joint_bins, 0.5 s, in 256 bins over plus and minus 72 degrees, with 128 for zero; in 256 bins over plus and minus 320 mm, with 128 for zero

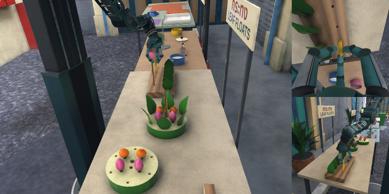R joints -90 36 45 -37 -98 -67, 145 457 117, 0 0 -100, -92 39 0, 18, tips 0 -18 151, 15 8 150, -14 8 150. Torso joints 839. Base. Camera 690 -760 629, -40 77 -50, 90 42 -8

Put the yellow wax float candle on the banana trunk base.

128 131 117 128 135 133 45 128 127 129 130 129 129 126 129 129 128 128 128 128
